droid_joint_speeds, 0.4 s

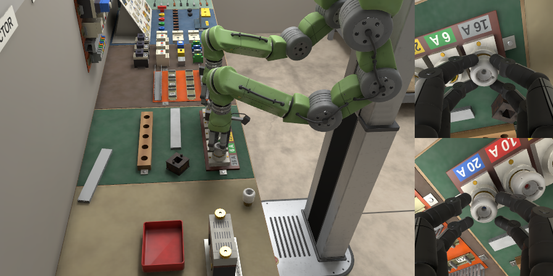R joints -10 -35 72 69 50 -134 -2, 412 -139 80, 0 0 -100, 47 88 0, 30, tips 18 -23 146, 18 23 147, -18 23 147, -18 -23 146. L joints -14 -27 59 78 125 141 31, 412 117 75, 0 0 -100, 31 95 0, 13, tips 19 14 146, 18 -15 146, -18 -15 146, -18 16 146. Torso joints 809. Base. Camera 549 1083 927, -8 -76 -64, -100 8 2

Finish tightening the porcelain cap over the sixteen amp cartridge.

[0.00, 0.00, 0.00, 0.00, 0.00, 0.00, 0.00, 0.77, 0.000, 0.000, 0.000, 0.000, 0.000, 0.000, 0.000, 0.000, 0.000, 0.000, 0.000, 0.000, 0.00, -0.04, 0.06, -0.05, 0.04, -0.05, -0.39, 1.00, 0.000, -0.048, -0.034, 0.000, 0.064, -0.052, 0.000, 0.063, -0.051, 0.000, -0.063, -0.050, 0.000, 0.000, 0.000, 0.000]
